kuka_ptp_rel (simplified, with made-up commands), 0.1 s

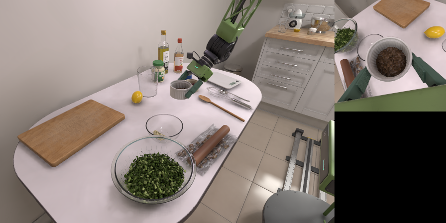R joints -3 32 127 99 38 29, 754 178 156, 34 62 -70, 88 -48 0, 91. Torso joints 554. Base. Camera 386 818 545, 47 -68 -57, -81 -59 3

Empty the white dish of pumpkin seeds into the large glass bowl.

PTP_REL {A1 -0.06, A2 0.00, A3 0.01, A4 0.07, A5 -0.06, A6 -0.03}
GRIP(81.5)
